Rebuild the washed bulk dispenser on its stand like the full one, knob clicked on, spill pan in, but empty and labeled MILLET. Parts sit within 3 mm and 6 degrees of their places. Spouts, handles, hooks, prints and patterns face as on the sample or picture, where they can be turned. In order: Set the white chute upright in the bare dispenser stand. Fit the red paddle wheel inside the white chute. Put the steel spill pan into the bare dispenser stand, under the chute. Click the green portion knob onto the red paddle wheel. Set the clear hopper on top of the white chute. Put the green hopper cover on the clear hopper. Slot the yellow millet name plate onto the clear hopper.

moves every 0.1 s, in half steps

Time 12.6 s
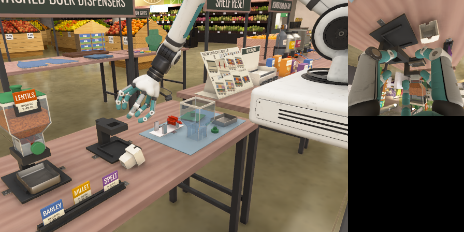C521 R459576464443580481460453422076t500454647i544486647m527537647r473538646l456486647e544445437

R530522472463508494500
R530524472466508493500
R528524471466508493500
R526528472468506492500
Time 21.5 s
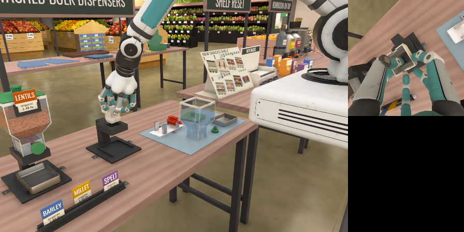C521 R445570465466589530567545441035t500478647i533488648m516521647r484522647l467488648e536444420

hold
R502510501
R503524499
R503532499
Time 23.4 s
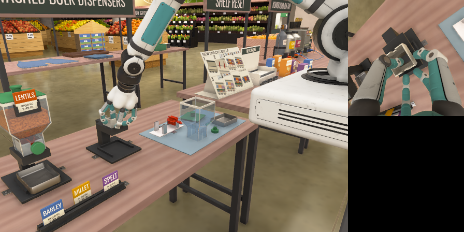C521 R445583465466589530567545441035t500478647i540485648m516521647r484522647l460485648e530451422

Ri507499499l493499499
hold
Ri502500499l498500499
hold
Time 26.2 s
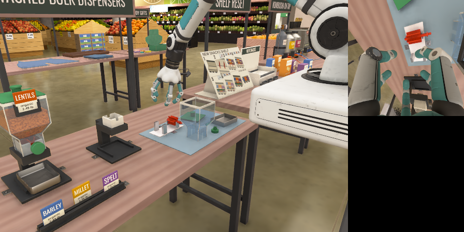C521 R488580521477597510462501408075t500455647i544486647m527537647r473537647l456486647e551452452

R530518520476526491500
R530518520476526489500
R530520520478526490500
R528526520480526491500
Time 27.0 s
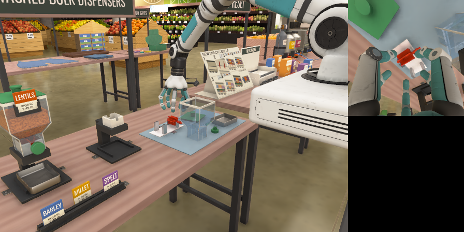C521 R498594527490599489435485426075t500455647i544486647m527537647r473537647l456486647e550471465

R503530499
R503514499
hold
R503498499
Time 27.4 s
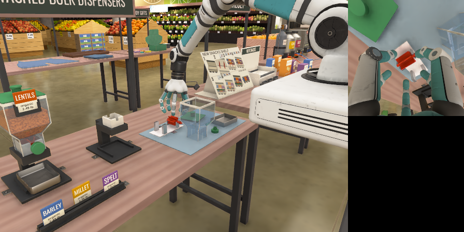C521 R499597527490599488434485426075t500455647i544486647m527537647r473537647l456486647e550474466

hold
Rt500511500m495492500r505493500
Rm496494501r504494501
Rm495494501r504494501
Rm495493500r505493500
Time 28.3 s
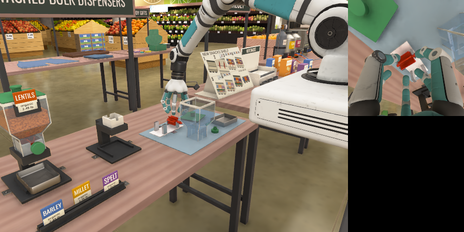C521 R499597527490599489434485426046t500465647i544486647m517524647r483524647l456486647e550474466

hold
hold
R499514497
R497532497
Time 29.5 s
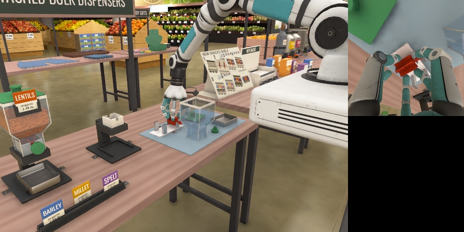C521 R498604527490599489434485426041t500469648i544486647m516522648r484522647l456486647e549479467

Rt500506502m497496501r503496501
Rt500506501m496496499r503496500
Rt500508500m496495499r504495499
Rt500510499
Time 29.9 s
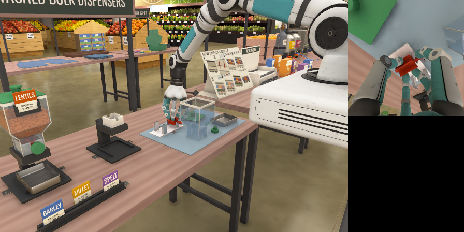C521 R498604527490599489434485426027t500477649i544486647m512517647r488517647l456486647e549479467

Rt500510498m498497499
Rt500507498
Rt500511495m499498499r502497499
Rt500513493m498496498r502495498
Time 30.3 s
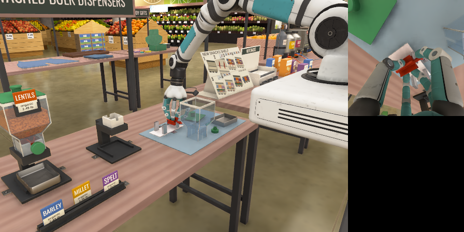C521 R498604527490599489434485426022t500484648i544486647m511517647r489517648l456486647e549479467

Rt500515491m498494497r503493497
Rt500516491m497491496r503491496
Rm498489496r502490496
R500494500m499488496r501489496
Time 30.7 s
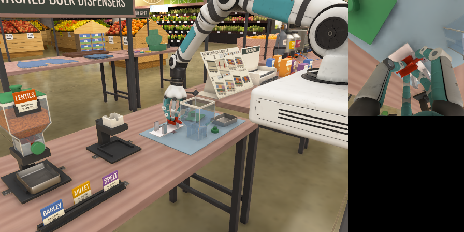C521 R498604527490599489434485426021t500487646i544486647m511518648r489518648l456486647e549479467

R501474498
R496450494
R479440477
R460444458501500498500
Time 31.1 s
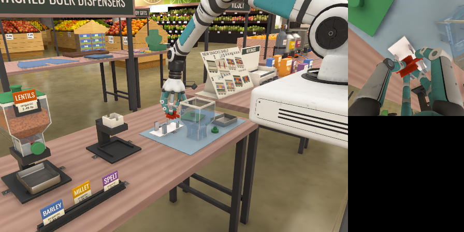C521 R494594524490599489434485426021t500487646i544486647m512518648r489518648l456486647e549473464

R445452442503498497500
R438458434504500495500
R435460431504500495500
R435460431503500497500
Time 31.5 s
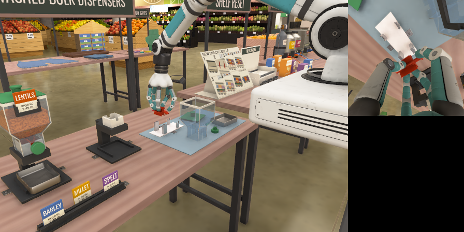C521 R480585510493599492434490425021t500487646i544486647m512518648r489518648l456486647e543465455

R437460432503500497500
R436460433503500497500
R436460433503500497500
R436460433503500497500
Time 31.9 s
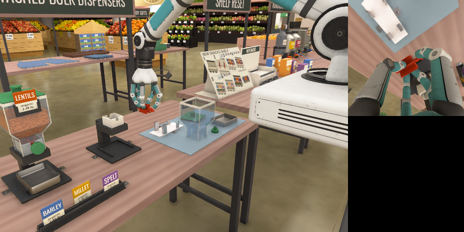C521 R466577495496600495434494425021t500487646i544486647m512518648r489518648l456486647e537460445

R436460433503500497500
R437460432502500496500
R438460434503500497500
R439462437503500497500
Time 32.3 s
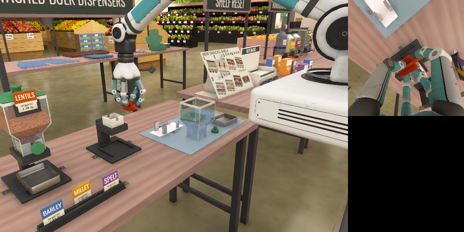C521 R452569481498600498434498425021t500487646i544486647m512518648r489518648l456486647e531459437

R444466439503500497500
R451472447
R464492459501500498500
R477512474501500498500
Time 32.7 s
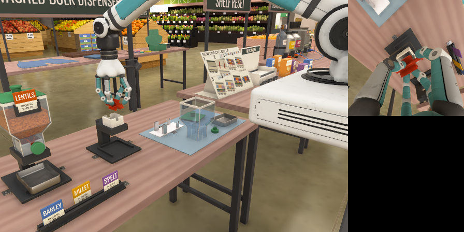C521 R442566471501600500434500425021t500487646i544486647m512518648r489518648l456486647e526461430

R489522486
R498522495
R503512499
hold
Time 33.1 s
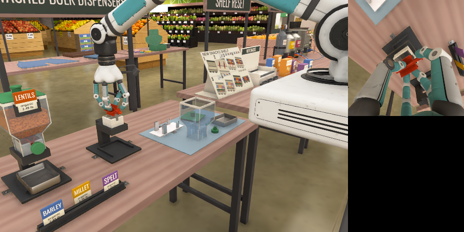C521 R440570470501600500434500425021t500487646i544486647m512518648r489518648l456486647e524464430

hold
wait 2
R504508502498500505500
R505518504496502509500
R505524504
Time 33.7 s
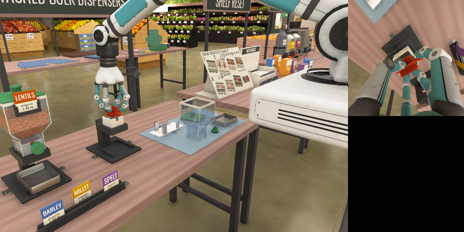C521 R440572470497600499433497426021t500487646i544486647m512518648r489518648l456486647e525464431

R504526502
R503526499
R503520499
R504510500
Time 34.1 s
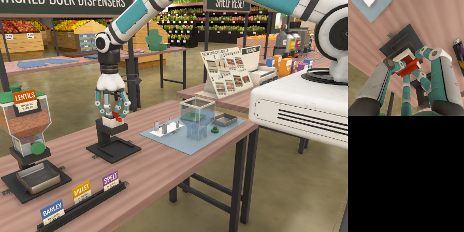C521 R440578470497600498433497426021t500487646i544486647m512518648r489518648l456486647e524467432

hold
hold
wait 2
Rt500494499m503504500r498503500
Rr497504500
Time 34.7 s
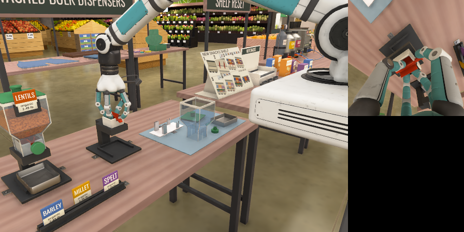C521 R441579470497600498433496426025t500484645i544486647m512519648r488519648l456486647e524467432

Rt500494499
Rt500493499m503504500
Rt500491501m503505501r499501501
Rt500490502r501499501
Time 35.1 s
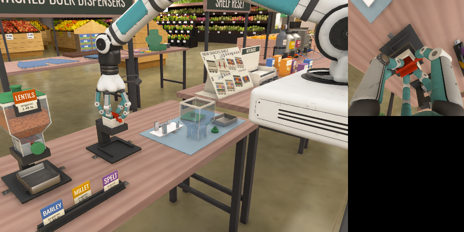C521 R441578470497600498433496426033t500478643i544486647m515522647r486521648l456486647e524467432

Rt500491505m502503502r503497500
Rt500497504m499501501r503497500
Rt500503502m497499501
Rt500508500m496497500r499500500
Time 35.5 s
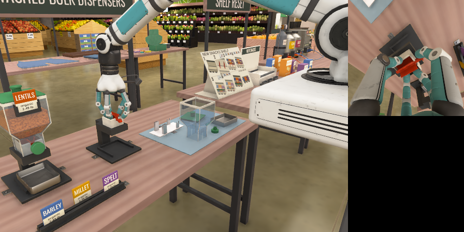C521 R441578470497600498433497426033t500474648i544486647m514522648r489519649l456486647e524467432

Rt500510498r499501500
Rt500513496m498497500r498502500
R501500498497500501500t500513493m501499500r497502499
Rt500508495m502501500r496502500
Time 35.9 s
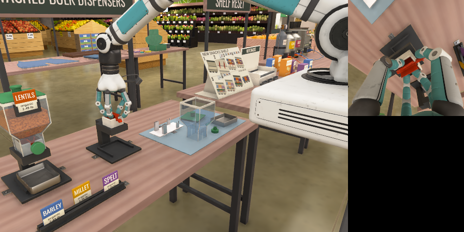C521 R441578471497600498433496426029t500481646i544486647m512520648r487521648l456486647e524467432

R500500496t500500501i499501500m499495498r500497498l501500500
R500478496t500498501i496502500l505502500
R503452499501500503500i492503500m499496499l508503500
R526446521507500508500i490503500l510503500
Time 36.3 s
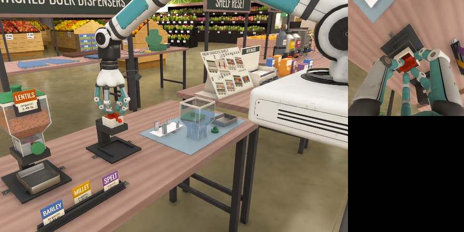C521 R441572471495600499433496426026t500479647i538488647m511516647r487518646l462488647e525464431

R552456546513502515500i489503500l511503500
R571474561518502519500i489503500l511503500
R580488570521502523500i489504500l511504500
R583498573521502523500t500500499i498501499m501500499r501498499l502501499
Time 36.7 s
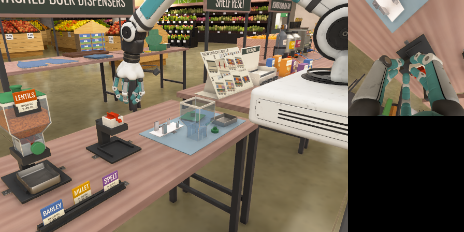C521 R456568485481597512433496426025t500479647i526492647m511516647r487518646l474491647e537449432

R583498573521502521500t500499500i494502500m502502500r500499500l506502500
R582498570520502518500m502502500
R582500570519502515500
R584500571517504512500r500501500
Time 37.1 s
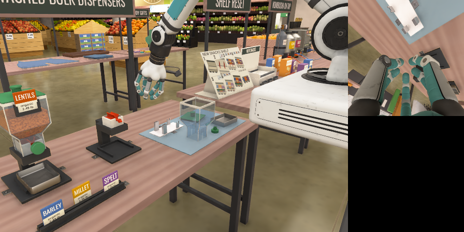C521 R473568501469591526432498427027t500478647i522493647m513517647r487517646l478493647e548441436

R587500570515504507500
R587500570514506504500
R585502569513506501500
R586502568512506499500
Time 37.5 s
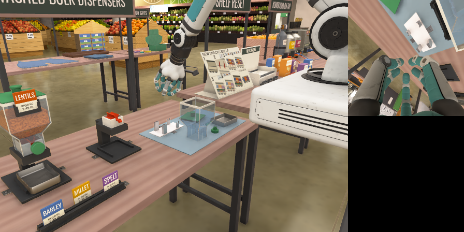C521 R491569516468588536429503430028t500478647i521493647m513518647r487518646l479493647e556439440

R587502566509506495500
R589504565507506494500
R592508564503506493500
R594514558499506493500
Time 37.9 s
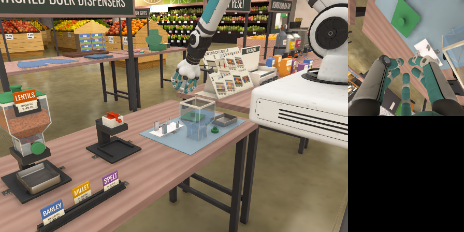C521 R510570530473588540427509433028t500478647i521493647m513518647r487518646l479493647e563439446

R594516554494506493500
R597520548490504493500
R599526543485502493500
R599530538481500494500
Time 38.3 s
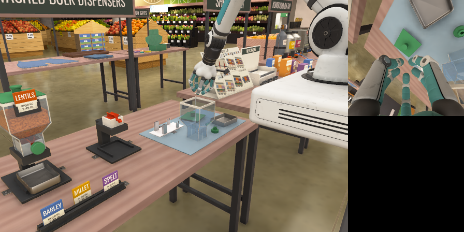C521 R531576540478592533425506434028t500478647i521493647m513518647r487518646l479493647e570442454

R597534533476500494500
R597538529472500494500
R598540525468498494500
R597542522468498494500
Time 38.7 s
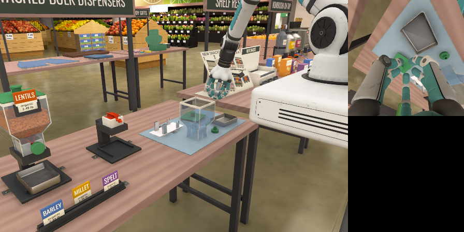C521 R549583545482597515426496433028t500478647i521493647m513518647r487518646l479493647e579451465

R596542522468498494500
R588544520471498496500
R576546517475498497500
R552548511482498496500
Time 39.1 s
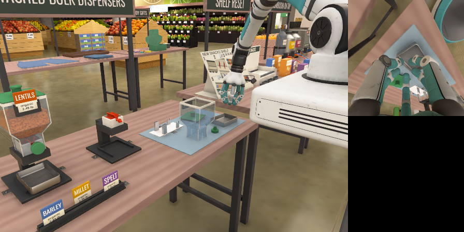C521 R570595549485598490427482434028t500478647i521493647m513518647r487518646l479493647e587466476

R529550504490500498500
R511544500496500498500
R503532499
R499516497
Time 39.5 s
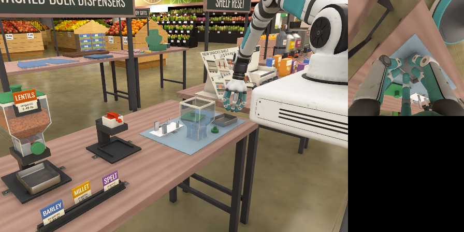C521 R572604550486598487427481435028t500478647i521493647m513518647r487518646l479493647e588476480

hold
R499498497
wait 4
R499498497
hold
R499496497
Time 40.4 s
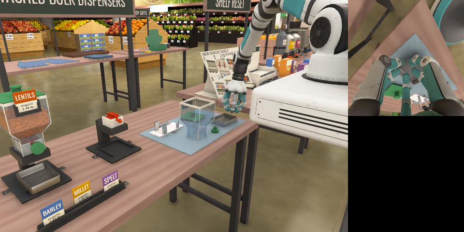C521 R572604549486598487427481434028t500478647i521493647m513518647r487518646l479493647e588476480

R499496497
hold
R499500497
R501514498
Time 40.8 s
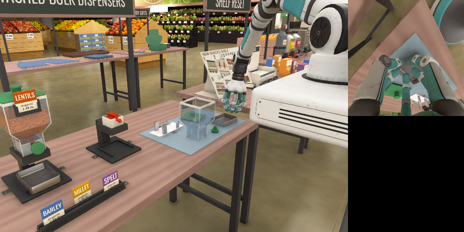C521 R572604549486598488427481434028t500478647i521493647m513518647r487518646l479493647e588476480

R501532498
R502536496
R502530496
R501516498
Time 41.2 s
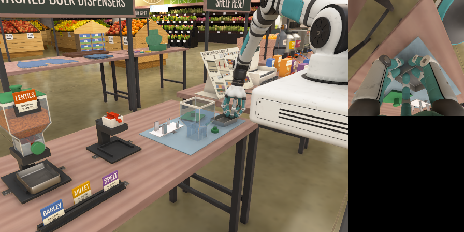C521 R572612549486598487427481435028t500478647i521493647m513518647r487518646l479493647e588481481

hold
hold
Rt500505500m497496500r503495500
Rt500508500
Rt500509500m497496500
